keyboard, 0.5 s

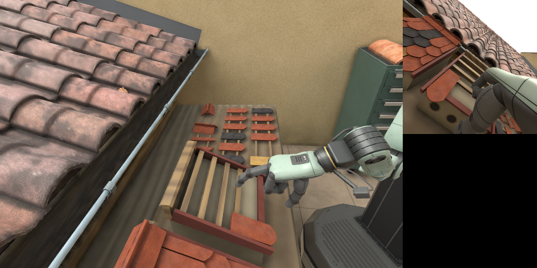R 143 501 406, -33 94 7, -93 -34 16, 82, tips 20 -1 149, 27 50 77, 6 149 145, -13 45 71. Base. Camera 1468, -6 55 83, 99 10 0

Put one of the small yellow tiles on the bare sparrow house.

> d38 f9 w116 k1 l3
